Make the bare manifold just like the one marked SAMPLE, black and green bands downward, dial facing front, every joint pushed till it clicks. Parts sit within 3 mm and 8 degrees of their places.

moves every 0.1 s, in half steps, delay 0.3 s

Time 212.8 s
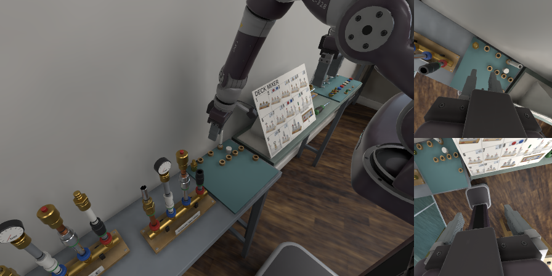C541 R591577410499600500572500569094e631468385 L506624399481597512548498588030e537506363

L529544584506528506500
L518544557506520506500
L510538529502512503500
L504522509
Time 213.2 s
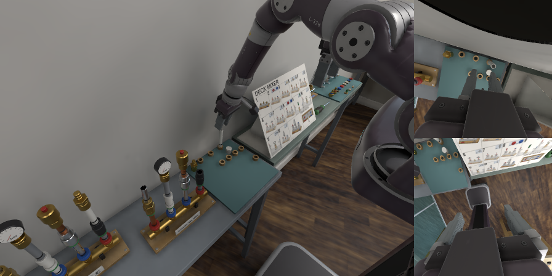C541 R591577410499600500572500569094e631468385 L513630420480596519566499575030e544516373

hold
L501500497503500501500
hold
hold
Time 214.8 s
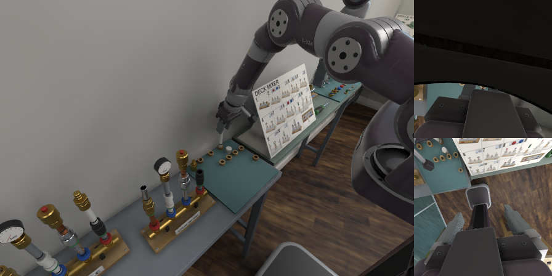C541 R591577410499600500572500569094e631468385 L515642426480595522572500570030e545529378

L501510497
hold
hold
hold
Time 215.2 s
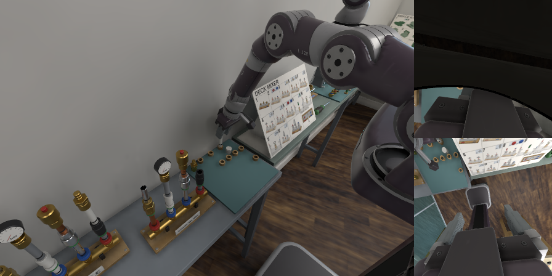C541 R591577410499600500572500569094e631468385 L514648426480595522572500570030e545535378

L502498499500500500470
hold
hold
hold
hold
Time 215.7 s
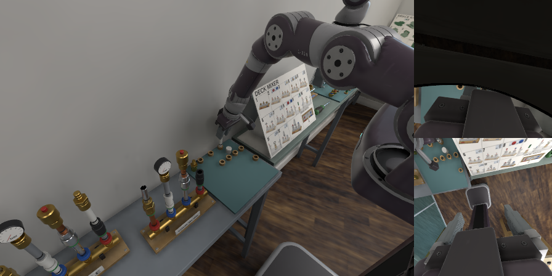C541 R591577410499600500572500569094e631468385 L514648426479595522572500570025e545536378

hold
L501472497
L501442494
L496416479500496500500
L491404461498492501500
L483404442498490501500
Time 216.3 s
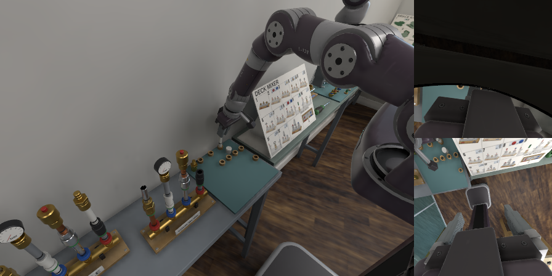C541 R591577410499600500572500569094e631468385 L514645426479595522572499570014e545534378

L480414425497490499500
L476426413499488498500
L473432408499488498500
L472440403497490499500
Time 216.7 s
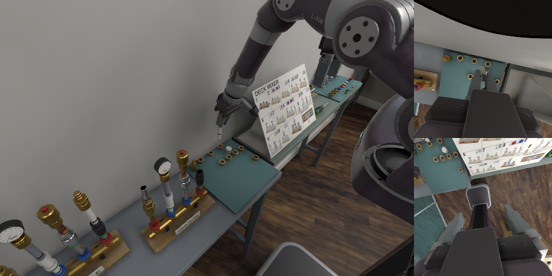C541 R591577410499600500572501569094e631468385 L512628419478595521569500573014e545515373

L472446399497490499500
L471452394498488501500
L470456393498488501500
L469462391498488501500
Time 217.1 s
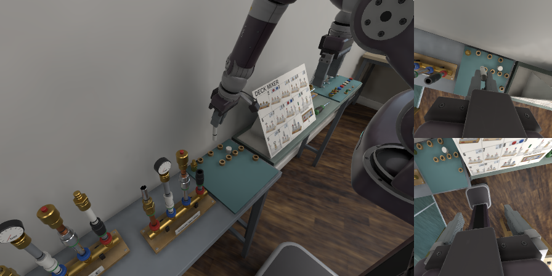C541 R591577410499600500572501569094e631468385 L506613399477595520563499578014e541499361

L470470393499488498500
L471478397499490498500
L473488408497492499500
L479500432498494501500
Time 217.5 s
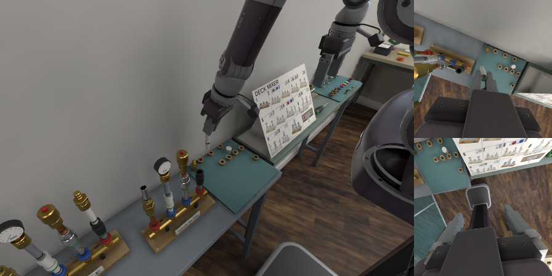C541 R591577410499600500572501569094e631468385 L500604377475595518556499583014e539489347

L487508458498496501500
L496508479
hold
hold
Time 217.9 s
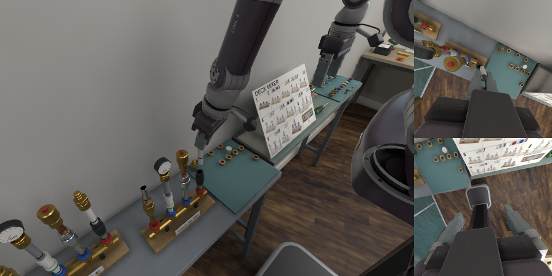C541 R591577410499600500572500569094e631468385 L495603361475595516552499585014e534485337

hold
hold
hold
hold
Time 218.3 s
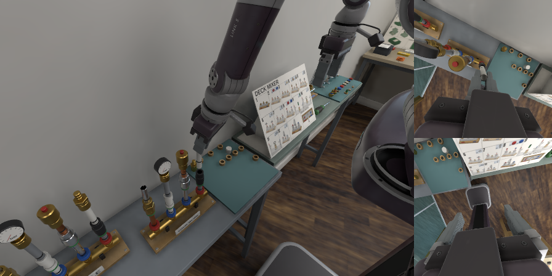C541 R591577410499600500572500569094e631468385 L494604359474595515551500586014e534486335

hold
L503498501
hold
hold
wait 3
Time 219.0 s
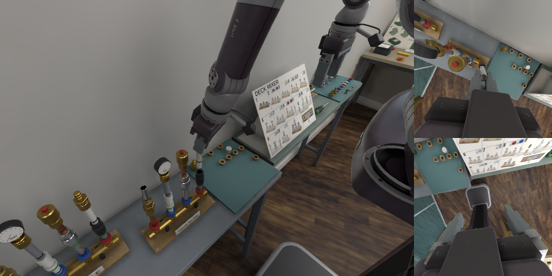C541 R591577410499600500572500569094e631468385 L494604359474595515551500586014e534486336

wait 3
L504508499
L504520499
L503524501
L502520499
L502514499
L503508498
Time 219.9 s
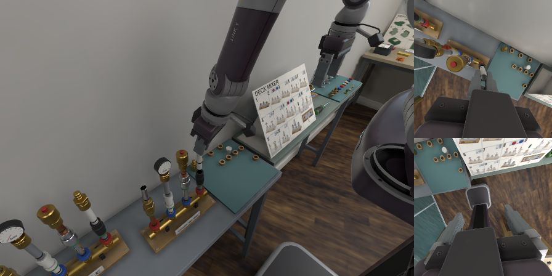C541 R591577410499600500572500569094e631468385 L494606359474595515551500586014e534488336

L502506499
L502506499
L504508499
L504506499
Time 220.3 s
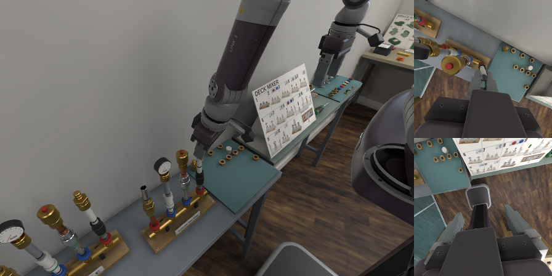C541 R591577410499600500572500569094e631468385 L494610359474595515551500586014e534492336

L502504499
L502500499
hold
hold
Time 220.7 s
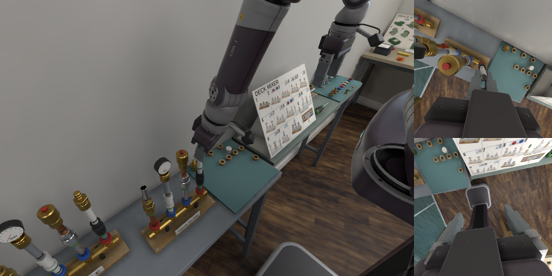C541 R591577410499600500572500569094e631468385 L494612359474595515551500586014e535494336

L502508499
L502518499
L503522498
L503518498
